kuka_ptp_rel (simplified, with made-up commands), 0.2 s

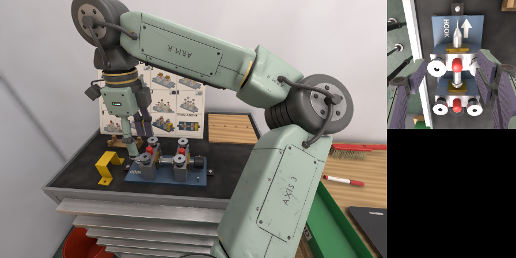R joints 39 120 -57 110 -47 107 -2, 520 165 1094, -4 -1 -100, 100 -3 -4, 65. Torso joints 605. Base. Camera 242 6 1348, 79 5 -61, 7 -100 0

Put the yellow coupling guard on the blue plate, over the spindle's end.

PTP_REL {A1 -5.83, A2 -0.44, A3 -1.34, A4 -1.39, A5 -2.10, A6 -0.13, A7 3.93}
SET_torso({t1 -0.9})
